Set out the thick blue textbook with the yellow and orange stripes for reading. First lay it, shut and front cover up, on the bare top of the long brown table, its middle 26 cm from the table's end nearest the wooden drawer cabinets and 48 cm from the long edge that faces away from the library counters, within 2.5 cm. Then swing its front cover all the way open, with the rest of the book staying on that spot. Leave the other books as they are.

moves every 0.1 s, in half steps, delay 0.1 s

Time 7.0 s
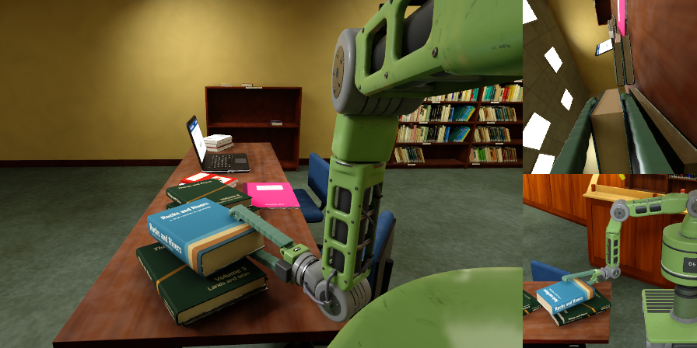C518 R485590432435497576499600503061e538498356

R504464504
hold
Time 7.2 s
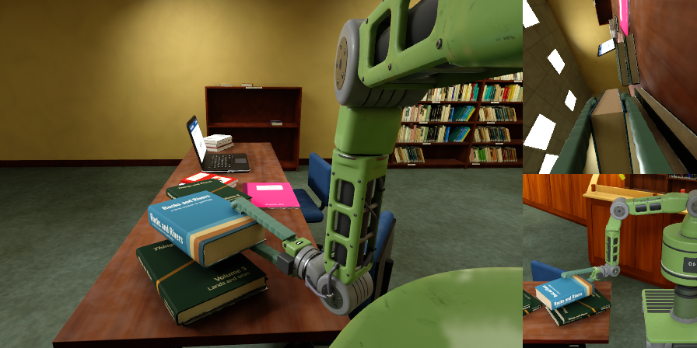C518 R486587433435495576496600503061e539495356

R498488498498500516500
R500492498498500520500
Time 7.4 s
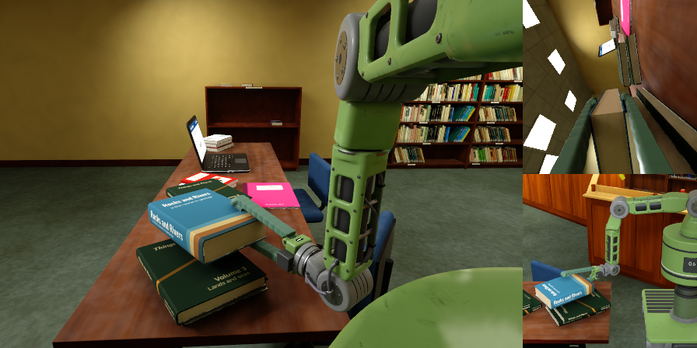C518 R486585433436495576495600503061e538494357

hold
R500490498496500514500
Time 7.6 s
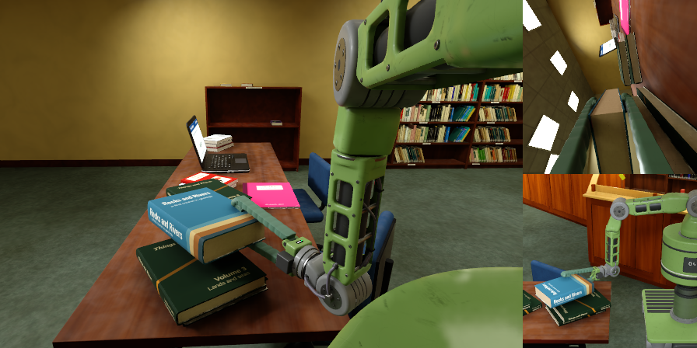C518 R486586433436493576492600503061e538496356

R500488500
hold
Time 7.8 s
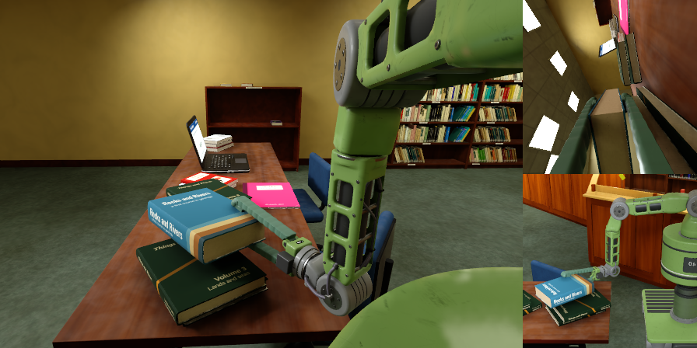C518 R485586433436493576492600502061e538496356

R500490500498500514500
R500490498
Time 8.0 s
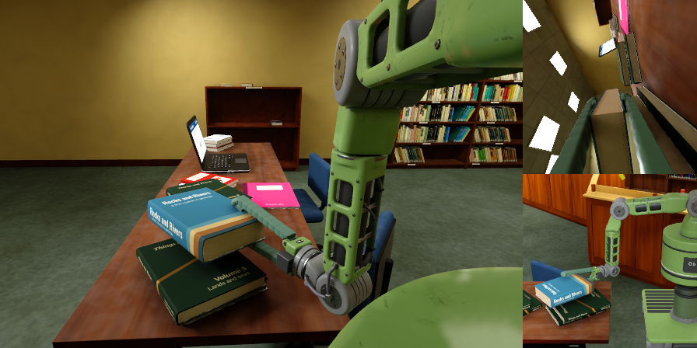C518 R485586433436493576491600502061e538496356

R525490495498502514500
R565490491499504512500
